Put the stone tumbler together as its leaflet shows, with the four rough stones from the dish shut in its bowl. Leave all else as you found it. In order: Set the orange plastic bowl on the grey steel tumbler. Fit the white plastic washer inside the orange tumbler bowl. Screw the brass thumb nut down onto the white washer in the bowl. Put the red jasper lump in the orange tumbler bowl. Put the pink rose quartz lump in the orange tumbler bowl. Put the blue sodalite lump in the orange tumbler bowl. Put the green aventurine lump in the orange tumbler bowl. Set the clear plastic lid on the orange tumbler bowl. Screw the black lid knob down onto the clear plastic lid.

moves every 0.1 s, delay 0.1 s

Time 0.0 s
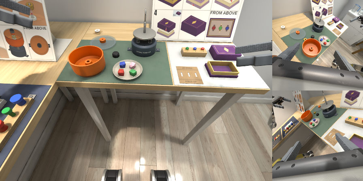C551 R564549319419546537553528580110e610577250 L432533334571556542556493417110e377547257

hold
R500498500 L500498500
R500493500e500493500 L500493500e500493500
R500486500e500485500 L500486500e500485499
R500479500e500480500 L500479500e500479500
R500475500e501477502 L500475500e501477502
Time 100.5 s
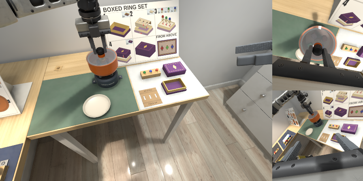C551 R564548319419546537553528580110e610577250 L460578363500600500600500509031e421521302

L499502501500556500500
L499502501500556500500
L500502500500556500500
L500502500501556500500e499499501
L500502500500556500500
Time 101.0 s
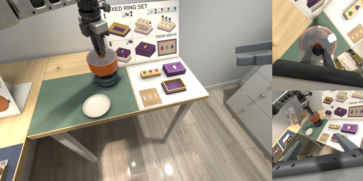C551 R564548319419546537553528580110e610577250 L460578363500600500560500420031e421522303

L500502500500556500500
L500502500500556500500
L500502500500556500500
L500502500500556500500
L500502500500556500500
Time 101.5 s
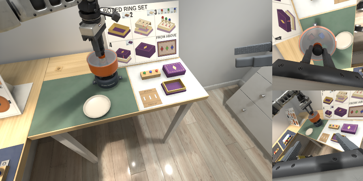C551 R564549319419546537553528580110e609577249 L460579363500600500463500407031e421524303

L500502500500556500500
L500502499500556500500
L500502499500555500500
L500502499500555500500
L500502499500556500500
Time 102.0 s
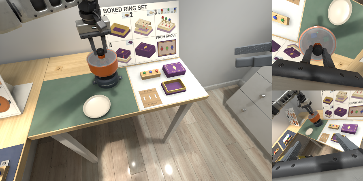C551 R564549319419546537553528580110e609577249 L460579363500600500402500482031e421524303

L500502499500553500500
L500502499500534500500
hold
hold
hold
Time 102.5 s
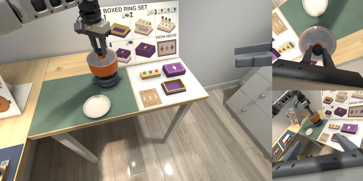C551 R564549319419546537553528580110e609577249 L461579363500600500409500541031e421525303

L500502499499477500510
L500502499499454500509
L500500500500444500500
L500499500501443500500e499496500
L500499500501443500500
